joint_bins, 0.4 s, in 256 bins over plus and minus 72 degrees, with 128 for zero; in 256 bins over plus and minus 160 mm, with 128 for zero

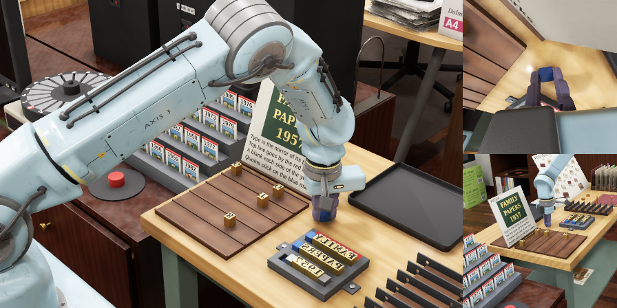R joints 22 60 21 87 -42 46 -54, 636 -95 10, 0 -1 -100, 82 -57 0, 19. Torso joints 504. Base. Camera -194 -706 769, 60 61 -53, 71 -70 -1

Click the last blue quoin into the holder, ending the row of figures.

128 122 129 129 131 133 141 0 128 128 128 128
